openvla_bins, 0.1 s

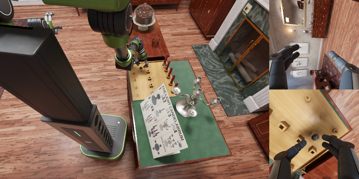R 62 -223 1253, -3 53 85, -85 -45 26, 41, tips 0 -29 145, 12 29 146, -12 29 147. L -574 -482 977, -12 -73 67, -1 67 74, 80, tips 0 49 146, 12 -48 147, -12 -48 147. Base. Camera 1817, 2 -53 -85

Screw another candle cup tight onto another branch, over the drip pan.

128 129 128 128 128 128 83 128 128 128 128 128 128 128 128 128 128 128 128 128 128 128 162 128 128 128 128 128 128 128 128 128 128 128 128
